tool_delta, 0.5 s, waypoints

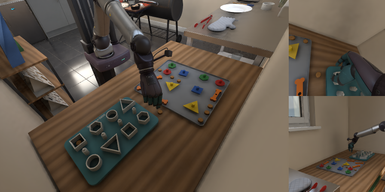R 16 455 396, 0 100 0, 28 0 -96, 18, tips 15 24 125, 15 71 125, 7 43 74, -10 40 66, -22 39 59. Base. Camera 564, -5 72 69, 100 7 0

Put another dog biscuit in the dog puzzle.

R529482518500500497501t500500500i499500501m500500500r500500500l500500499 B500500500
